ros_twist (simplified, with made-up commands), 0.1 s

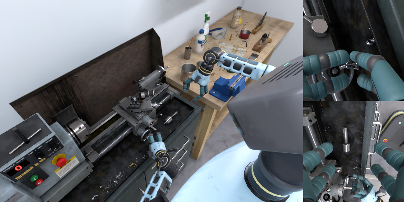R 554 -252 191, 6 29 -96, -91 -36 -17, 56, tips 19 -36 131, 19 36 131, -19 36 131, -19 -36 131. L 470 15 50, 86 -11 -50, -48 18 -86, 0, tips 2 2 134, 19 -13 106, -19 -13 105, -19 13 106. Camera 35 206 857, 62 -27 -73, -43 -90 -3

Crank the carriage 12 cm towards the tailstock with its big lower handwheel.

right_twist: {linear: {x: -0.001, y: 0.006, z: 0.002}, angular: {x: 0.00, y: 0.00, z: 0.00}}
right_gripper: {position: 0.056}
right_thumb: {thumb_x: 0.000, thumb_y: 0.000, thumb_z: 0.000}
right_index: {index_x: 0.000, index_y: 0.000, index_z: 0.000}
right_middle: {middle_x: 0.000, middle_y: 0.000, middle_z: 0.000}
right_ring: {ring_x: 0.000, ring_y: 0.000, ring_z: 0.000}
left_twist: {linear: {x: 0.000, y: 0.001, z: 0.000}, angular: {x: 0.00, y: 0.00, z: 0.00}}
left_gripper: {position: 0.000}
left_thumb: {thumb_x: 0.000, thumb_y: 0.000, thumb_z: 0.000}
left_index: {index_x: 0.000, index_y: 0.000, index_z: 0.000}
left_middle: {middle_x: 0.000, middle_y: 0.000, middle_z: 0.000}
left_ring: {ring_x: 0.000, ring_y: 0.000, ring_z: 0.000}
